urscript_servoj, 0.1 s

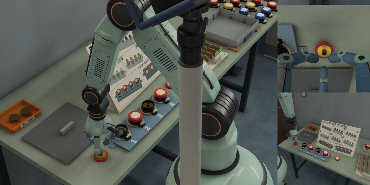R joints -11 34 127 -5 15 -45, 367 73 853, 0 -1 -100, 49 87 -1, 23, tips 0 -20 132, 17 10 132, -17 10 132. Torso joints 312. Base. Camera -401 899 1996, 46 -63 -62, -81 -59 1
servoj([-0.1914, 0.5850, 2.2199, -0.0886, 0.2537, -0.7780])
rq_move(213)
set_thumb([0.000, -0.020, 0.132])
set_index([0.017, 0.010, 0.132])
set_middle([-0.017, 0.010, 0.132])
set_torso([0.312])
set_base([0.000, 0.000, 0.0000])

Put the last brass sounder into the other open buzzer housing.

servoj([-0.1897, 0.5875, 2.2210, -0.0801, 0.2472, -0.7882])
set_middle([-0.016, 0.009, 0.133])
